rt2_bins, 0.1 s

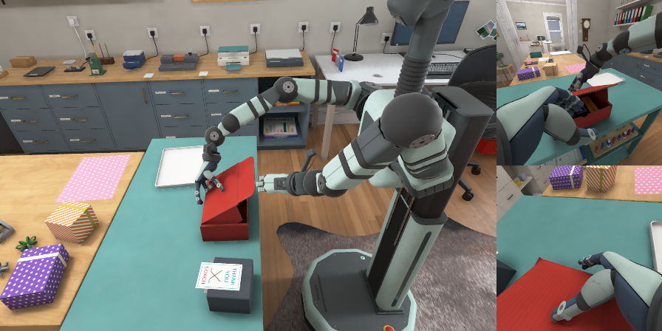R 636 36 100, -38 72 -58, 83 -1 -56, 81, tips 13 -10 103, 20 89 104, 5 89 105, -8 34 56. L 429 78 189, 1 -73 -68, -100 1 -2, 45, tips 12 -10 104, 17 -68 105, 3 -68 105, -11 -69 102. Base. Camera 488 782 788, 2 -80 -60, -100 1 -4

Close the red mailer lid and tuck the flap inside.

0 128 128 128 128 128 128 0 128 128 128 128 128 128 128 128 128 128 128 128 127 113 128 130 129 119 111 128 128 128 128 128 128 128 128 128 128 128 128 128 128 128
